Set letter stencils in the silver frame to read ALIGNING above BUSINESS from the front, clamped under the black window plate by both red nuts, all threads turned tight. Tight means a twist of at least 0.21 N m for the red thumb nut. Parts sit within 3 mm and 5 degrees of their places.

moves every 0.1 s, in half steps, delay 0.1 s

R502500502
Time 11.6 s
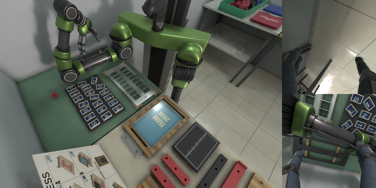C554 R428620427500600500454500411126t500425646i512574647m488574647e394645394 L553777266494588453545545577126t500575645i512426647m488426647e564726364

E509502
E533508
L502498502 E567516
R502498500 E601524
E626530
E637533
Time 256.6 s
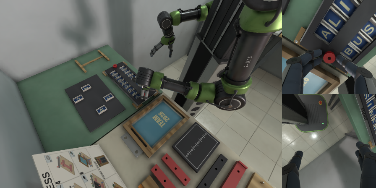C554 R541645443478598496404478481126t500425646i512574647m488574647e618564454 L514662367501600500524500597036t500527646i512474646m488475646e590601326

L500500500500388502500
L500500500500388502500
L500500500500390502500
L500500500502396502500
L498500502502424502500
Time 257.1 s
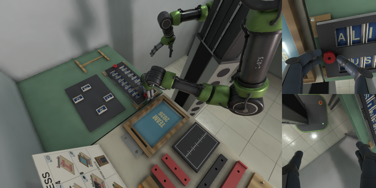C554 R541645443478598496404478481126t500425646i512574647m488574647e618564454 L514662367501600499449501586037t500527646i512473646m488474647e599597318

Lt500501500
hold
hold
hold
hold
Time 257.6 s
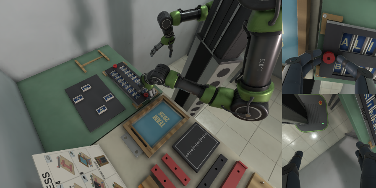C554 R541645443478598496404478481126t500425646i512574647m488574647e618564454 L513662368500600500428500570038t500528646i512473646m488474647e600595313

Lt500492500i500507500m500507500
L500500498t500488500i500511500m500512500
Lt500489500i500511500m500511500
Lt500495498i500503499m500504499
Lt500486494i500507497m500509496
Lt500478489i500513494m500515493
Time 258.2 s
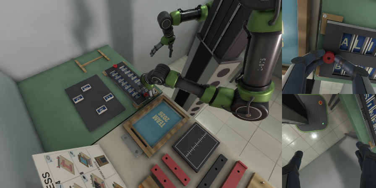C554 R541645443478598496404478481126t500425646i512574647m488574647e618564454 L513662368500600500428500570022t500521646i512482647m488481647e600595313

L500500498500508500500t500476488i500515494m500517493
L500500498500526500500t500475488i500516494m500519492
L500498498500544500500t500476489
L500498500500556500500
L500498500502560500500
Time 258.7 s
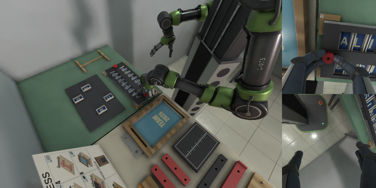C554 R541645443478598496404478481126t500425646i512574647m488574647e618564454 L513662368500600500439500579019t500518644i512484645m488482646e600596316

L500498500502562500500
L500498500502562500500
L500498500502562500500
L500498500500560500500
L498498500500560500500
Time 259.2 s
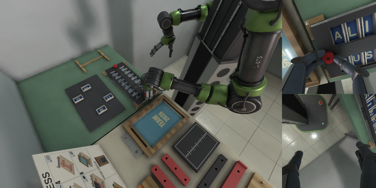C554 R541645443478598496404478481126t500425646i512574647m488574647e618564454 L514662368500600500478500598019t500518644i512483645m488482646e598598322

L498498500500560500500
L498498498500562498500
L498498498500560498500
L498498500500560498500
L498498500500560500500
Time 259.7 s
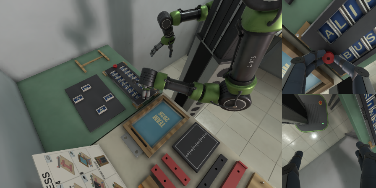C554 R541645443478598496404478481126t500425646i512574647m488574647e618564454 L514662367500600500516500599019t500518644i512483645m488482646e593600325

L498498500502562500500
L498498500502562500500
L498498500500560498500
L498498500500552498500
hold
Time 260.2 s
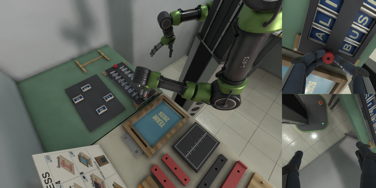C554 R541645443478598496404478481126t500425646i512574647m488574647e618564454 L514662367500600500556500583019t500518644i512483645m488482646e586603327

L498498500500516500500
hold
hold
hold
Lt500487495i500509497m500511496
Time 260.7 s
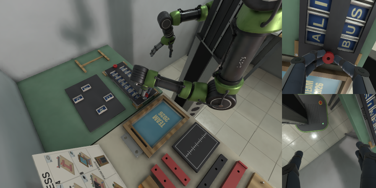C554 R541645443478598496404478481126t500425646i512574647m488574647e618564454 L514662367500600500567500574020t500519645i512483646m488482646e583603327

Lt500499500i500501500m500501500
Lt500501500i500499500m500499500
Lt500502500i500497500m500498500
Lt500503500i500496500m500497500
Lt500505500i500494500m500494500
Lt500505500i500494500m500494500
Li500495501m500496500
hold
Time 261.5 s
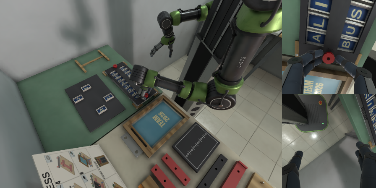C554 R541645443478598496404478481126t500425646i512574647m488574647e618564454 L513662368500600500567500574034t500526645i512476646m488475646e583603327

hold
L500500500500482500500t500501500
L500500500500440500500
L500500500500400500500
L502500500500376500500
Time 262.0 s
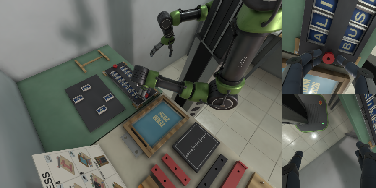C554 R541645443478598496404478481126t500425646i512574647m488574647e618564454 L513662367500600500554500584037t500527645i512474647m488474646e585603327

L502500500500366500500
L502500500500364500500
L500500500502366502500
L500500500502376502500
L500500500502388502500
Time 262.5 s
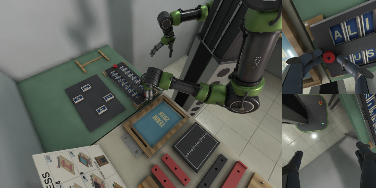C554 R541645443478598496404478481126t500425646i512574647m488574647e618564454 L514662367501600499465501594037t500528645i512474647m488474646e598598321

L498500502502420502500t500500501
L497498504501454504500
L498500502
hold
hold
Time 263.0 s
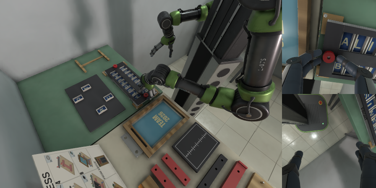C554 R541645443478598496404478481126t500425646i512574647m488574647e618564454 L514662367500600500428500569037t500528646i512474647m488474646e600595313

hold
L498500498t500492500i500507500m500506500
L499500496500504498500t500488500i500512500m500512500
L499500496500518498500t500494499i500505500m500505500
L498500498500538500500t500493497i500505498m500504498
L498500498500552500500t500484493i500509496m500509496
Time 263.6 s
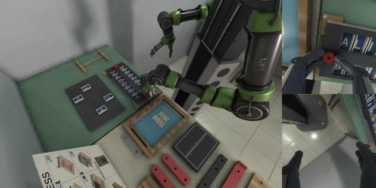C554 R541645443478598496404478481126t500425646i512574647m488574647e618564454 L513662367500600500431500573023t500522646i512482647m488481647e601595314

L500500500500560500500t500476488i500516493m500516494
L500500500500560500500t500475488m500516494
L502498498500562500500i500516494m500517494
L500498498500562500500
L500498498500562500500
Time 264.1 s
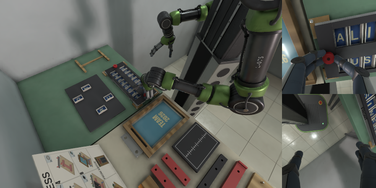C554 R541645443478598496404478481126t500425646i512574647m488574647e618564454 L513662367500600500461500592019t500519644i512484645m488482645e600597320

L500498498500562498500
L500498498502562498500
L500498498502562498500
L500498498502562500500
L501498496500562500500
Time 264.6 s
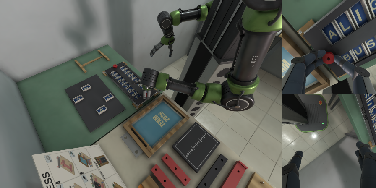C554 R541645443478598496404478481126t500425646i512574647m488574647e618564454 L513662367500600500507500600019t500519644i512484645m488482646e594600325

L501498496500562500500
L501498496500562498500
L501498496500560498500
L501498496500550498500
L501498496500538500500
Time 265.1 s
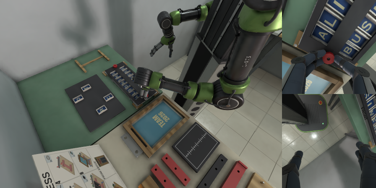C554 R541645443478598496404478481126t500425646i512574647m488574647e618564454 L513662367500600500544500590019t500519644i512484645m488482645e588602327

L501498496500528500500
L499498496500524500500
L499498496500524498500
L499498496500522498500
hold
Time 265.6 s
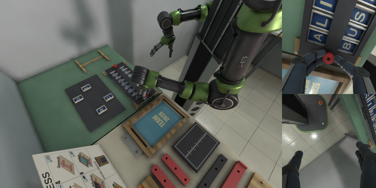C554 R541645443478598496404478481126t500425646i512574647m488574647e618564454 L513662367500600500563500578019t500519644i512484645m488482645e584603328

L501498496500510500500
hold
hold
hold
L500500498500500500500
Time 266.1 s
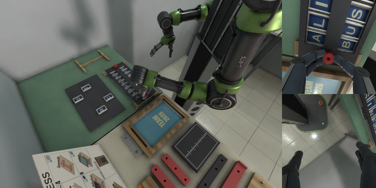C554 R541645443478598496404478481126t500425646i512574647m488574647e618564454 L513662367500600501567500575019t500519644i512484646m488482645e584603327

hold
hold
Lt500477490i500517493
L500500498500500500500
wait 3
Lt500483494i500512496m500512496
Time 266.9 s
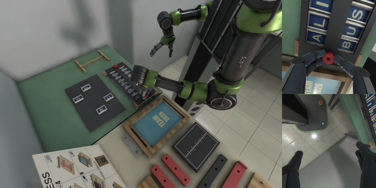C554 R541645443478598496404478481126t500425646i512574647m488574647e618564454 L513662367500600500566500575020t500520645i512483646m488482646e584603327

Lt500495499i500504499m500504499
Lt500501500i500499500m500499500
L500500500t500502500i500498500m500498500
Lt500503499i500497500m500497500
Lt500504500i500495500m500496500
Lt500505500i500493500m500494500
hold
Li500496501m500497501
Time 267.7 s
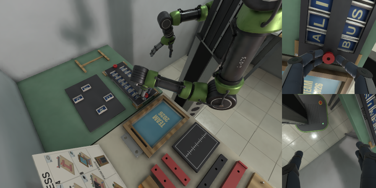C554 R541645443478598496404478481126t500425646i512574647m488574647e618564454 L513662367500600500566500575034t500527645i512476646m488475646e584603327

hold
L498500500500492500500
L498500498498456500500m500499500
L499500496498414500500i500499500
L501498496500382500500t500500501
L502498498502368500500
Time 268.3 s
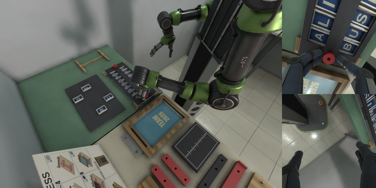C554 R541645443478598496404478481126t500425646i512574647m488574647e618564454 L513662367500600499551501586037t500527645i512474647m488474646e586602327

L502498500502364500500
L500500500502366500500
L500500500502372502500
L498500500500382502500
L498500502502408502500
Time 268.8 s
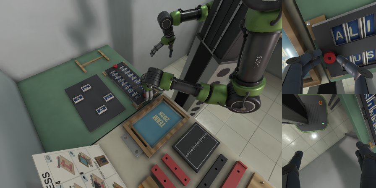C554 R541645443478598496404478481126t500425646i512574647m488574647e618564454 L514662367501600499461501592037t500527646i512474647m488473646e599597320

hold
L498500502502476502500t500500499
hold
hold
hold
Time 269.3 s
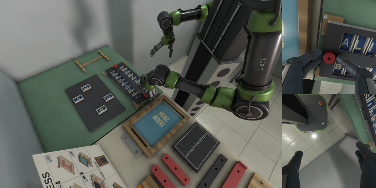C554 R541645443478598496404478481126t500425646i512574647m488574647e618564454 L513662367500600501428500569037t500527645i512473647m488473646e601595313

Lt500496500i500505500m500505500
Lt500489501i500512500m500512500
hold
Lt500499499i500501499m500501499
Lt500491495i500504497m500504497
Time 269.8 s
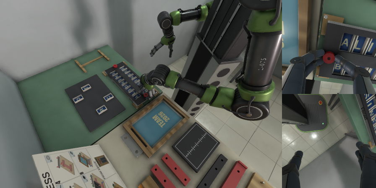C554 R541645443478598496404478481126t500425646i512574647m488574647e618564454 L513662367500600500428500569023t500521646i512482647m488482647e601595313

Lt500482491i500511495m500512495
L500500500500504500500t500478490i500515494m500515494
L500498500500520500500
L500498500500540500500t500478490i500516494m500517494
L500498498500554500500t500478491
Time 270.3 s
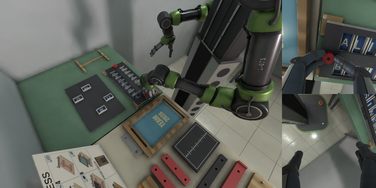C554 R541645443478598496404478481126t500425646i512574647m488574647e618564454 L513662367500600500431500573020t500520644i512483645m488483645e601596315

L500498498500560500500m500515495
L500498498500562500500i500517494
L498498498500560500500
L496498497502550500500i500518493m500511496
L496498497502538500500
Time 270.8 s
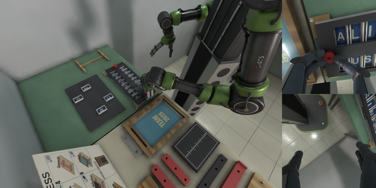C554 R541645443478598496404478481126t500425646i512574647m488574647e618564454 L514662367500600500462501592018t500519644i512482646m488486645e600597320

L496498497502528500500
L496498497500524500500
L496498497500522500500
L496498497500522500500
L494498497500522500500i500519492
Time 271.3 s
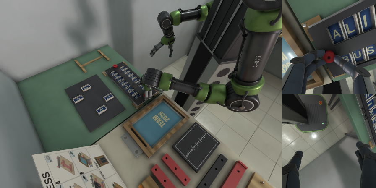C554 R541645443478598496404478481126t500425646i512574647m488574647e618564454 L514662367500600500481500598018t500519644i512482646m488486645e598598322

L494498497500522502500
L498500500500496500500
hold
hold
hold
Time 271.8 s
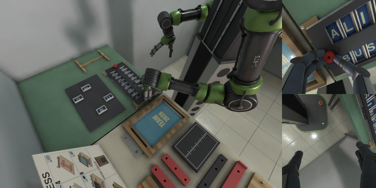C554 R541645443478598496404478481126t500425646i512574647m488574647e618564454 L514662367501600500485500599018t500519644i512482646m488486645e597598323

L498500498500500500500
Lt500488496i500511496m500506498
Lt500499500i500501500m500501500
Lt500501500i500499500m500499500
Lt500502500i500498500m500497500
Lt500503500i500497500m500496500
Lt500505500i500494500m500491500
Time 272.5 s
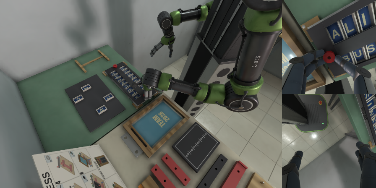C554 R541645443478598496404478481126t500425646i512574647m488574647e618564454 L514662367501600500484500599024t500522644i512480646m488484646e598598323

Lt500507500i500494500m500490500
Lt500504501m500492501
Lm500496501
Li500499501
L500494500
L500484500
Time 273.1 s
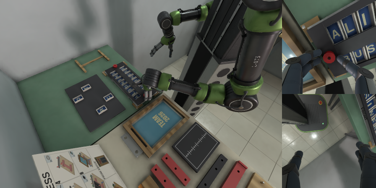C554 R541645443478598496404478481126t500425646i512574647m488574647e618564454 L514662367501600500485500599038t500528645i512474646m488473646e597598323

L495472505500498500500
L486462518500496500500
L466464538500492500500
L440474568500488500500
L414486595500482500500
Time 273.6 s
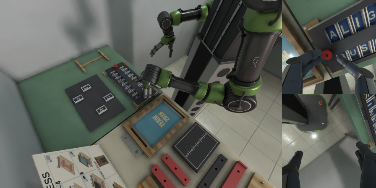C554 R541645443478598496404478481126t500425646i512574647m488574647e618564454 L512657369500600500483500599038t500528645i512473647m488473647e595599322

L395494618500478500500
L385498632500476500500
L381498640502476500500
L379498641502474500500
L379498641502474502500
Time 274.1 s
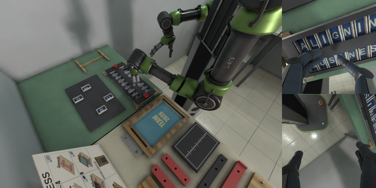C554 R541645443478598496404478481126t500425646i512574647m488574647e618564454 L489655395501600500467501594038t500528645i512473647m488473647e564606333

L379498639502474502500
L381500638502474502500
L390502627502476502500
L408508606500480502500
L432512578500486502500
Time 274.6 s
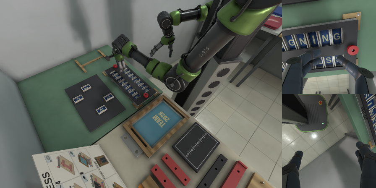C554 R541645443478598496404478481126t500425646i512574647m488574647e618564454 L468656420501600500452501588038t500528645i512473647m488473647e543602351

L458514547502490502500
L479510522
L493506507
hold
hold
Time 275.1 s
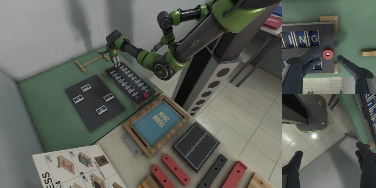C554 R541645443479598496404478481126t500425646i512574647m488574647e618564454 L458658431500600500446500584038t500528645i512473647m488473647e533597360

hold
hold
hold
L503498496
hold
hold
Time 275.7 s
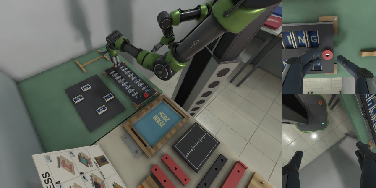C554 R541645443479598496404478481126t500425646i512574647m488574647e618564454 L458658431500600500446500584038t500528645i512473647m488473647e533597360

hold
hold
L503510494
L503520493
L503524493
L503520496
